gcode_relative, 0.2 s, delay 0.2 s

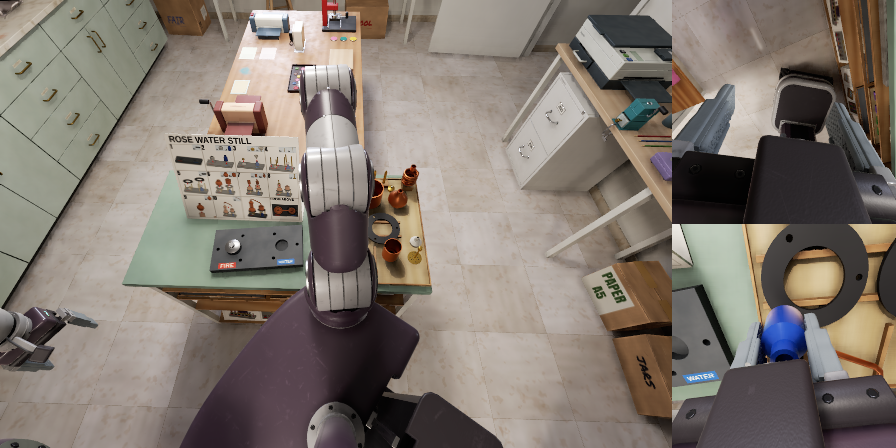R 246 -417 88, 6 -9 -99, -78 -63 1, 41. L 523 216 198, 0 0 -100, 0 -100 0, 94. Base. Head -55 60. Camera -19 -56 874, 28 -41 -87, -82 -57 0

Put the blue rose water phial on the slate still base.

T1 G91 G1 X27.5 Y29.4 Z-2.6 A-0.1 B0.0 C8.0 S30.7
T2 G91 G1 X0.0 Y0.3 Z-0.1
